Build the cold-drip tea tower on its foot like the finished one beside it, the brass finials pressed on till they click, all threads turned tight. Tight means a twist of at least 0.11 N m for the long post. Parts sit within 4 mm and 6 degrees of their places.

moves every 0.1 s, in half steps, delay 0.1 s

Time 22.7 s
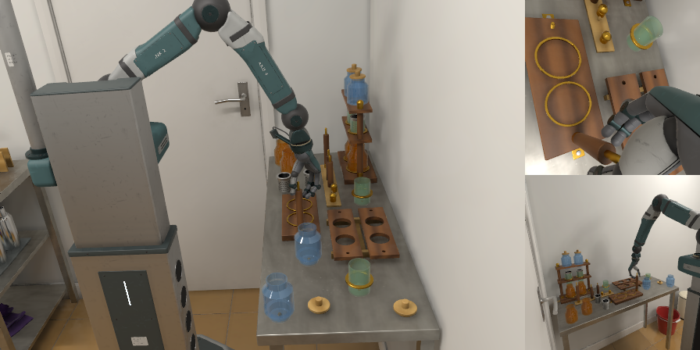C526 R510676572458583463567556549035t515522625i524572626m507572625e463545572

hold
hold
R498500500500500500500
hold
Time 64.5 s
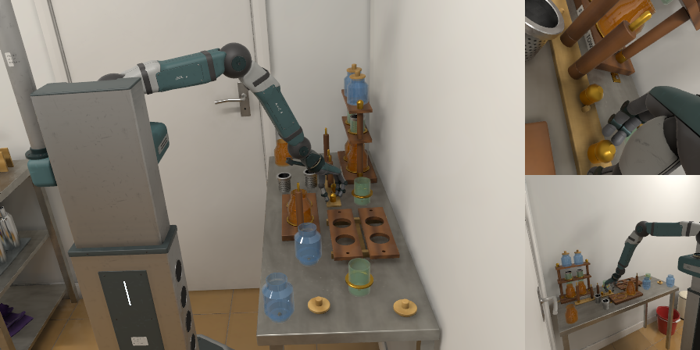C526 R541708622510598485584500554037t515521624i524573625m506572625e471580596

Rt500505500i500496500m500496500
hold
Rt500505500i500496500m500496500
Rt500504500i500496500m500496500
Rt500504500i500496500m500496500
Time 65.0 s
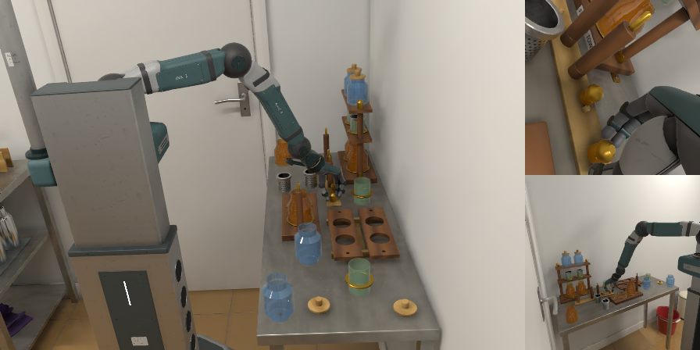C526 R541708622510598485584500554027t515526624i524569625m506568625e471580596

Rt500504500i500496500m500496500
Rt500504500i500496500m500496500
Rt500502500i500496500m500496500
Ri500500499m500499500
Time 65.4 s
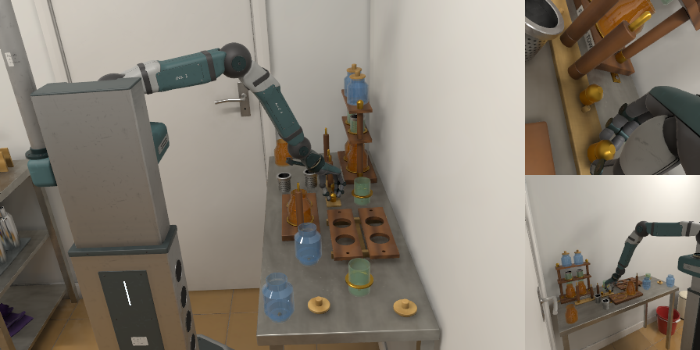C526 R541708622510598485584500554020t515529625i524564625m506564625e471580596

Rt500507498i500498499m500498499
Rt501512496i499496499m500496498
Rt501513496i499495499m500495498
R500492500i499493499m499494498
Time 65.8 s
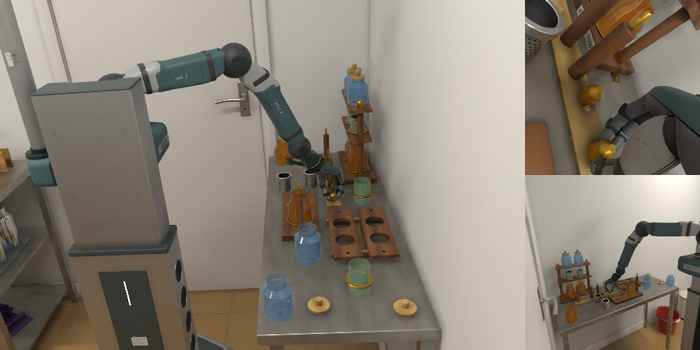C526 R541708622510598485584500554017t515532624i524565625m507564625e471580596

R500478500i499493498
R500464500
R498454502
R483452518500496500500
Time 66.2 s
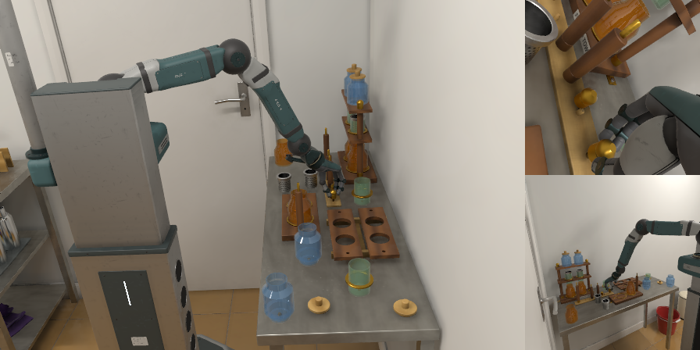C526 R541703622510598485584500554017t515532624i524564625m506563625e470574596

R459454544500490500500
R437460565500484500500
R425468579500480500500
R421476589500478500500
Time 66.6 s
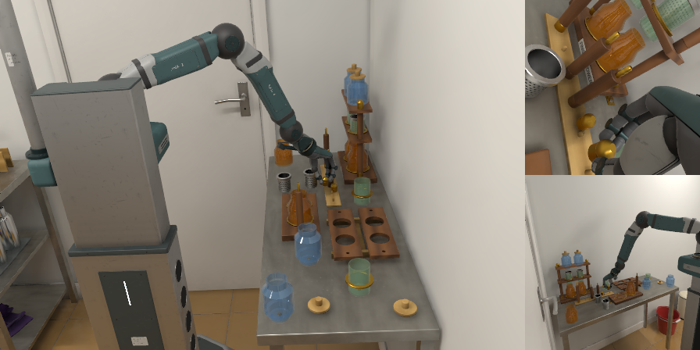C526 R531693632512598486579499561017t515532624i524564625m506563625e464563603

R424482595500478500500
R434494601500478502500
R445510603500480502500
R460534599500482500500
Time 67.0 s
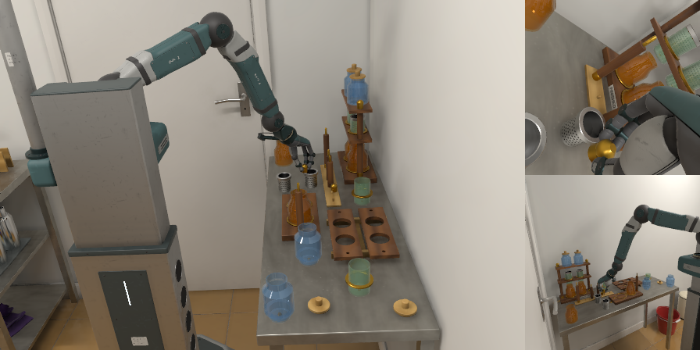C526 R516691653514598488568500573017t515532624i524564625m506563625e457561614

R476562591500484500500
R487572573500488500500
R492564551
R495542530502496500500
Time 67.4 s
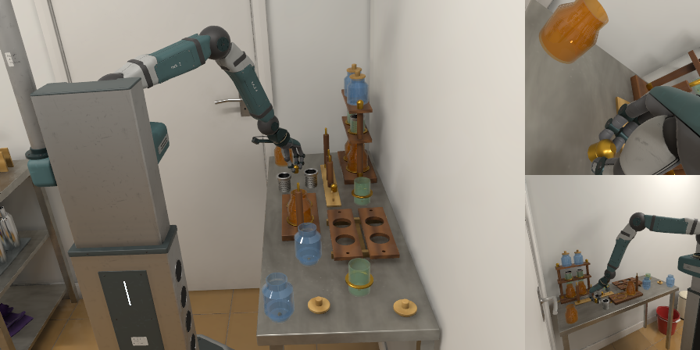C526 R511704670514598489560501580017t515532624i524564625m506563625e455576622

R498518514
hold
hold
hold
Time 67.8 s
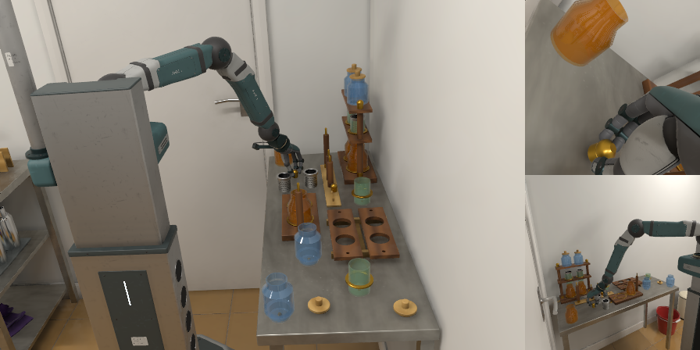C526 R511707673515598489559500581017t515532624i524564625m506563625e455579623

R500506498502502498500
R501512496504504499500
R501514496
R500510500
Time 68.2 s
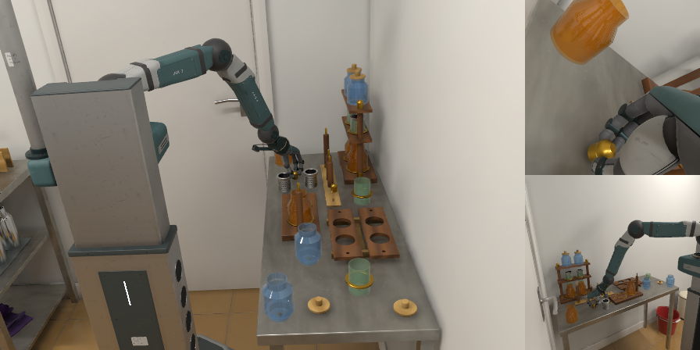C526 R511710672515598491560498580017t515532624i524564625m506563625e455581623

R500506500
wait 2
R500500500
Rt500508498i499495499m500496498
Rt500503499i500498499m500498499
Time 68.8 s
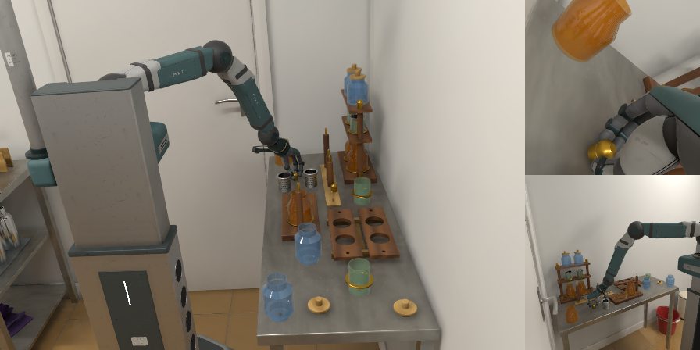C526 R511710672515598491560498580017t515532624i524564625m506563625e456582623

R500498500t500499500i500501500m500501500
Rt500497500i500503500m500503500
R500492500t500496500i500505500m500505500
R504464501502504502500t500491500i500509500m500509500
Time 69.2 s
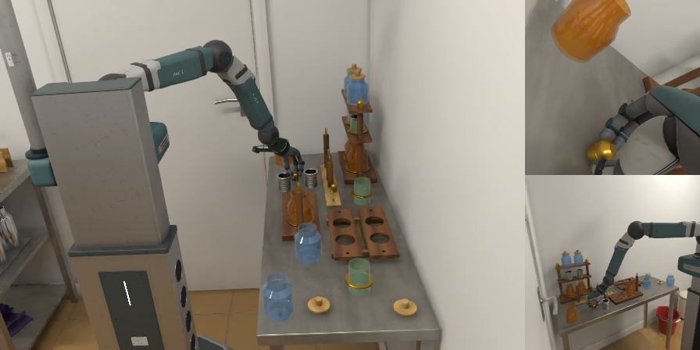C526 R511710672515598491560498580022t515529624i524566625m506565625e455581623

R514432502507512505500i500506500
R536412506519528509500t500495500
R553406510528544515500m501501500
R561410514536552518500
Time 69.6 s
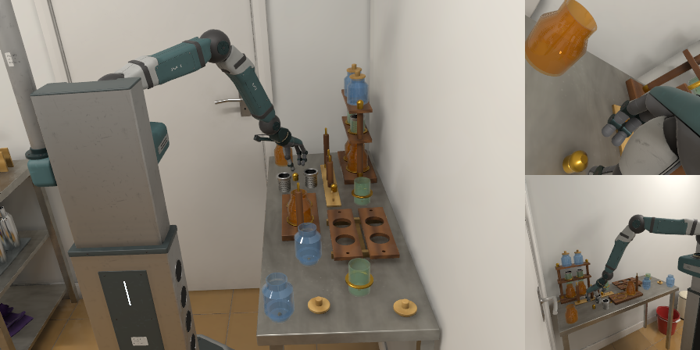C526 R515698673511599496569495573037t515521624i524573625m506573625e455572621

R561418512539554520500
R559426511539552520500
R560428517542552519500
R564432528542550519500
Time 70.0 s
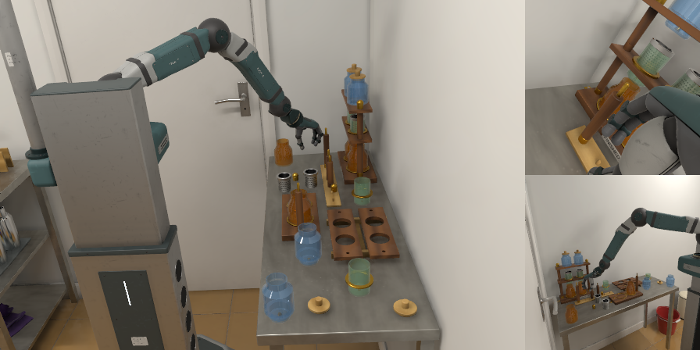C526 R527679677500598522592491538037t515521624i524573625m507573625e456564617

R568440541540544518500
R560460546530532513500
R546480542521520507500
R526492526512510504500
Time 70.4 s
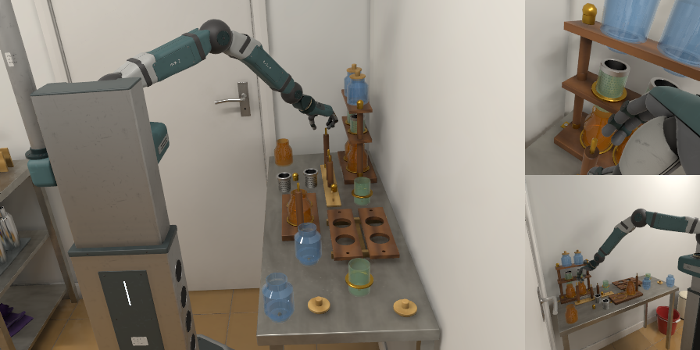C526 R542666687499587550600499504037t515521624i524573625m507573625e458569617

hold
hold
hold
R500518500
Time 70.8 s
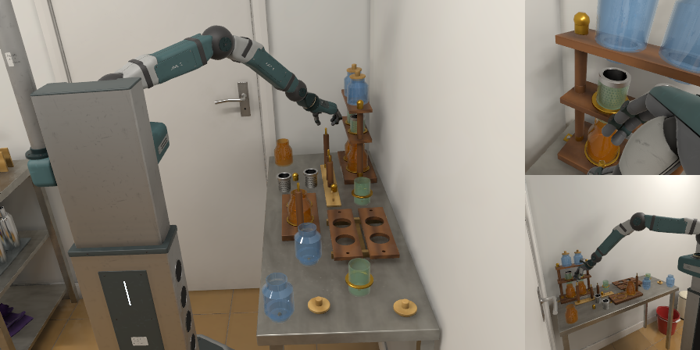C526 R544665690499585553600500501037t515521624i524573625m507573625e458570617

R500536500
R498544498
R498542498
R500542500
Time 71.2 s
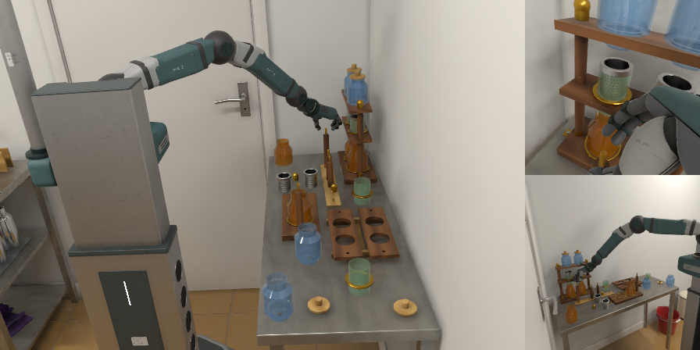C526 R544673690499585553600500501037t515521624i524573625m507573625e459577618

R500540500
R500532500
R500522500
R500510500
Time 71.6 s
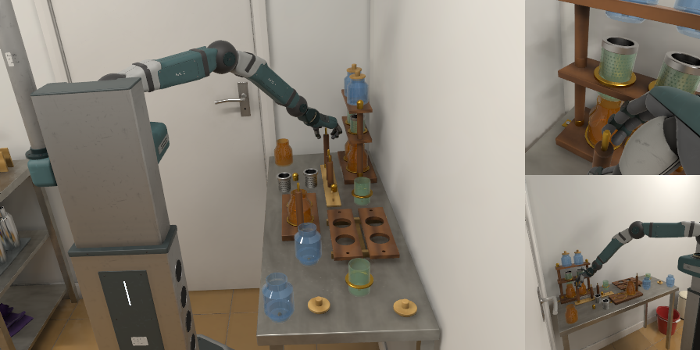C526 R544680690499585553600500502037t515521624i524573625m507573625e460583618

hold
hold
Rt500505500i500496500m500495500
hold
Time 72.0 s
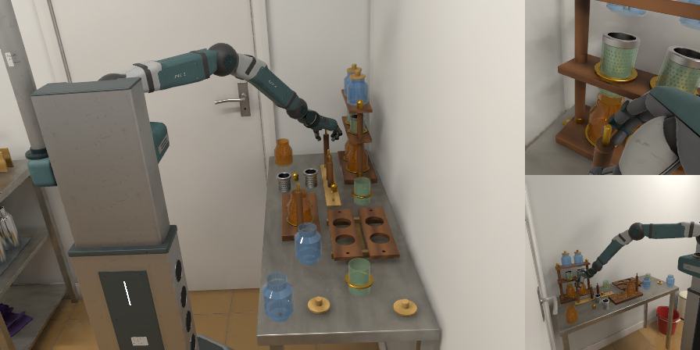C526 R544681690499585553600500502035t515522624i524572625m507572625e460583618

Ri500496500m500495500
Rt500504500i500496500m500495500
Ri500496500m500495500
Rt500503500i500496500m500495500
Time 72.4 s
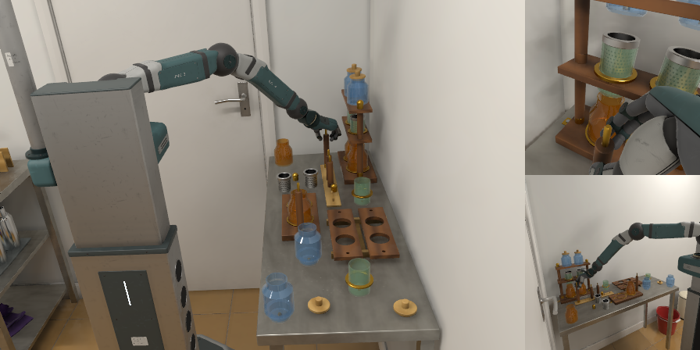C526 R544681690500585553600500501024t515527624i524566625m507565625e460583618

Rt500504500i500496500m500495500
Ri500496500m500495500
Rt500504500i500496500m500495500
Rt500499500i500496500m499500500
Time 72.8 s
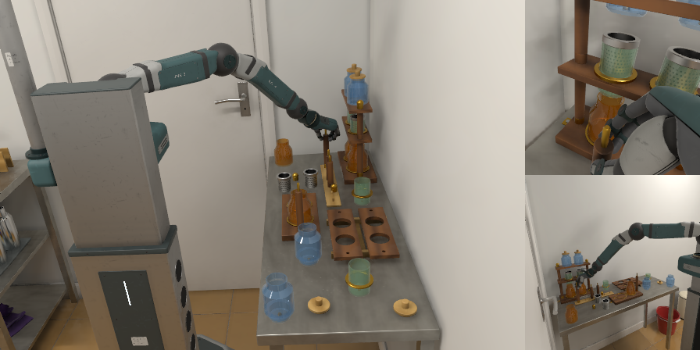C526 R544681690500585553600500501018t515529624i524563625m507561626e460583618

Rt501506499i499499500m499498499
Rt501512496i499497498m500495497
R500498500t501515496i499496498m500494497
R500484500t501510497m500495498
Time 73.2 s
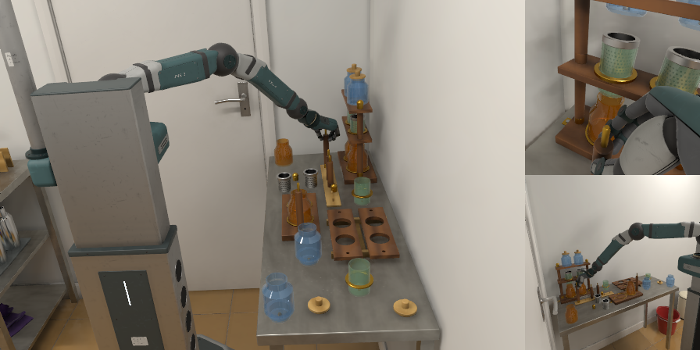C526 R544681690499585553600500502015t515531624i524562625m506560625e460583618

R500468500
R499458496
R494452489t501510497m500494497
R480450460500502500500t501512497i499494498m500493497
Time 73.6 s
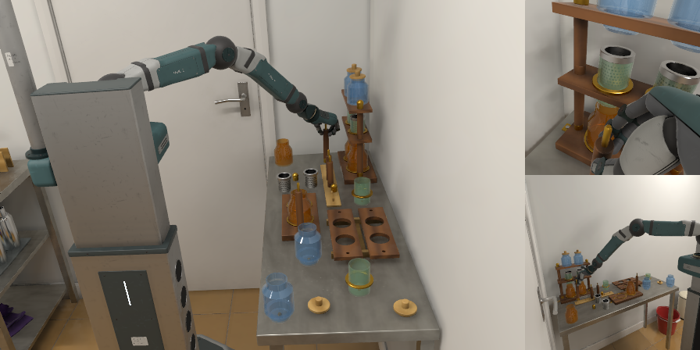C526 R543673688500585553600499501015t515531624i524562625m506560625e459575617

R462452429500506500500t501513496
R450460407500508502500t501514496i499493498m499492497
R445470396500508502500
R442480394500510500500
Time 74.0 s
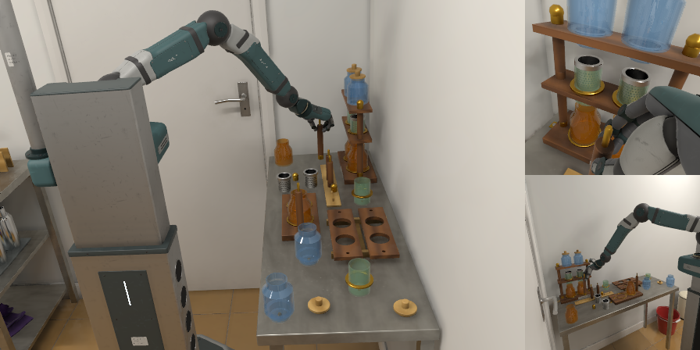C526 R534664670503585553600499496015t515531624i524562625m506560625e456554610

R442490392500510502500
R440502391498512502500
R442512392498512502500
R444524394500512500500
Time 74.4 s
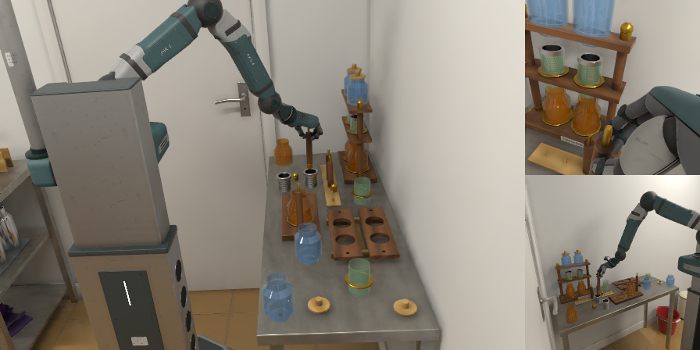C526 R522664646507585552599499487015t515531624i524562625m506560625e454543601

R446532403500512500500
R456534420500510502500
R470530445500508502500
R485520469
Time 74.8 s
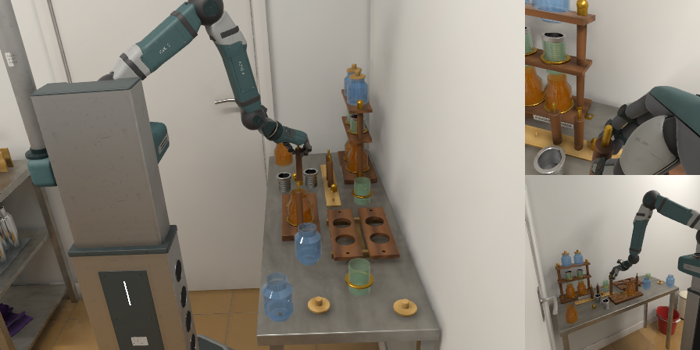C526 R512671630511585552598500479015t515531624i524562625m506560625e456543596

hold
hold
hold
R500506500496496499500
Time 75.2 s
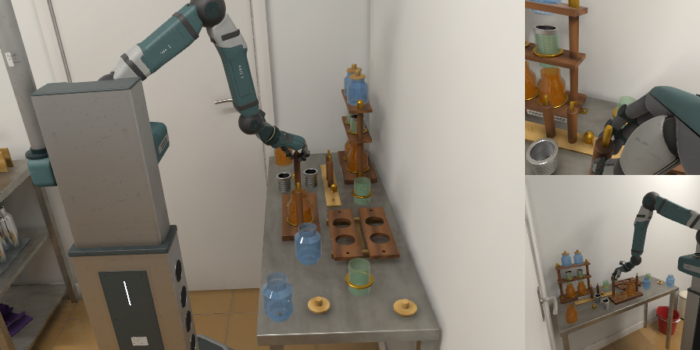C526 R512672628511585551598500479015t515531624i524562625m506560625e457543596

R500512500492492499500
R500516500
R500518500
R500516500
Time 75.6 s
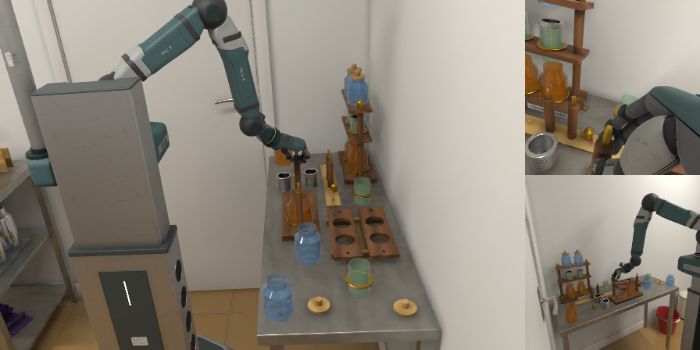C526 R512674628510587549598498482015t515531624i524562625m506560625e458545596

R500512500500500498500
R500508498
hold
hold
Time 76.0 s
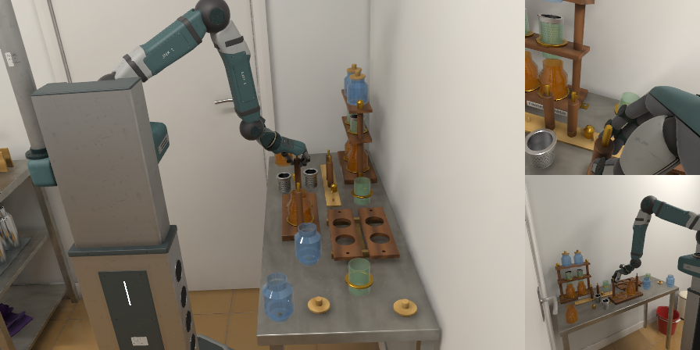C526 R512677628511587549598498482015t515531624i524562625m506560625e459548597

R500500500498500502500t501511497i499495499m500495498
R500500500497498504500t500504499i500498499m500498499
R500500500495498503500t500499500i500501500m500501500
R502498502493494507500t500497500i500503500m500503500
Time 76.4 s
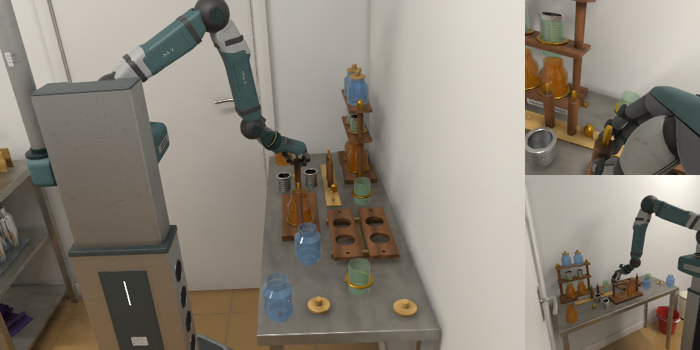C526 R512677628509588547599499483017t515530624i524563625m506560625e459547597

R507498505477484521500t500495500i500505500m500505500
R511496508462474537500t500491500i500509500m500512500
R511494510459466542500t500494500i500507500m500510500
R511496510461460542500m500506500
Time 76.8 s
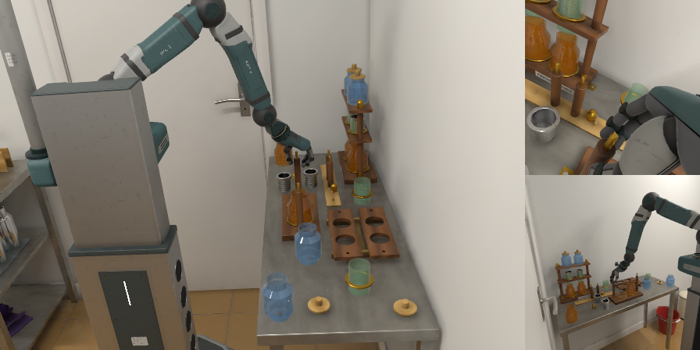C526 R513677629487595529599515496031t515523624i524570625m506569626e457544596

R509498509463454541500
R505498509467452541500
R503500509471450542500
R501502508476452539500
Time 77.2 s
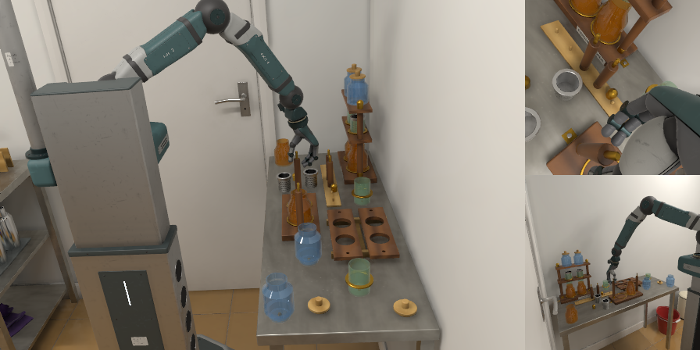C526 R513676629454589494587546520035t515522624i524572625m506572626e459548599

R499500504486470524500
hold
hold
R498500500
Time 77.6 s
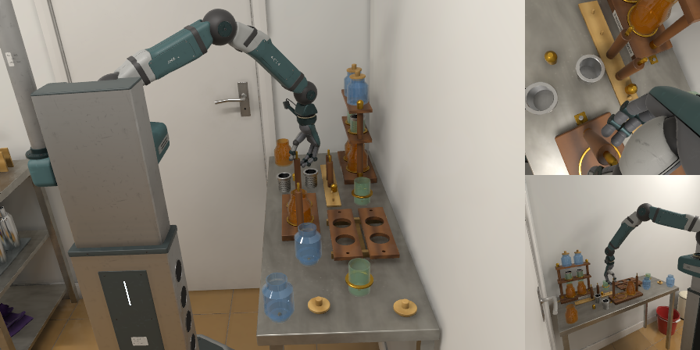C526 R513676629445580477574560531036t515522624i524572625m506572626e462557602

Rt500505500i500496500m500495500
hold
R498502500500502500500i500496500m500495500
Rt500499500i500496500
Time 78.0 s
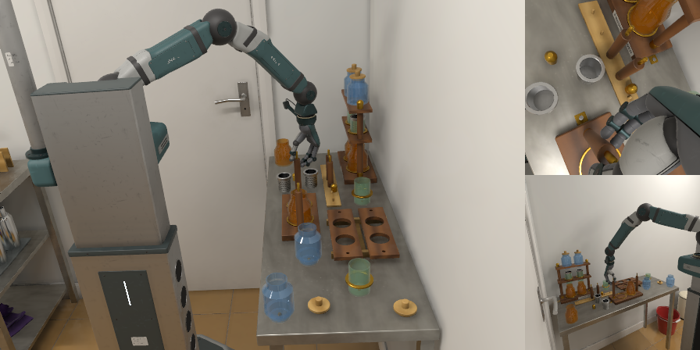C526 R513676630445580477574560530028t515525624i524569625m506569626e462557602

Ri500496500m500499499
Ri499496500
R498500498500508502500t500503500i499499500m500497499
R499500494500544502500t501509498i499497499m500495499
R500500490500586500500t501514497i499494498m500492498
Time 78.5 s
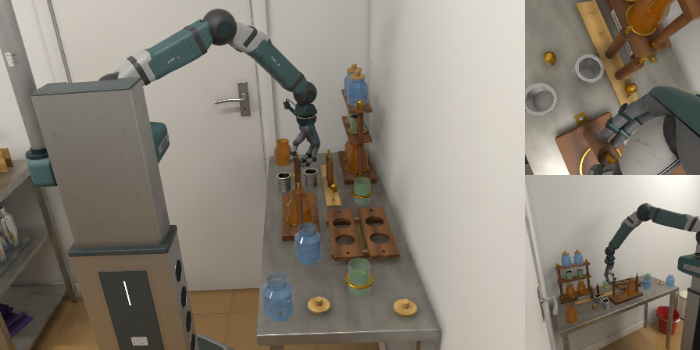C526 R513676630444580479575560528028t515524624i524566626m506568625e462557601

R498500488500606500500t502515496i499493498m500491497
R496502487500610502500t501513497m500490497
R494502489500608502500
R493502491500608502500
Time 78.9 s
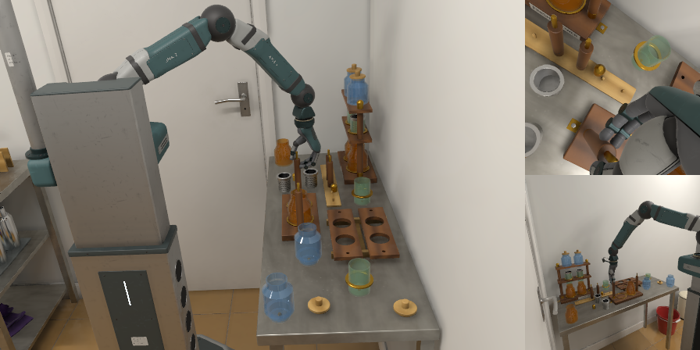C526 R513676629446580527572560465025t515527623i524565625m506568625e461552598

R491502493500610502500
R491502495500610502500
R490500496500608502500
R490500498500608502500
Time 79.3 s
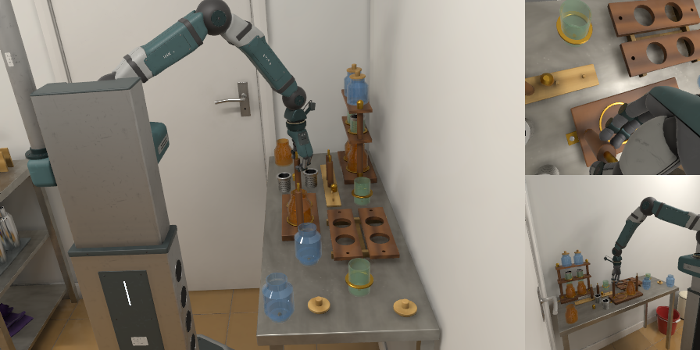C526 R512676629477580556531560427025t515527624i524565625m506568625e460549597

R490500500500608502500
R490502502500610500500
R491502505500610500500
R493500507500602500500
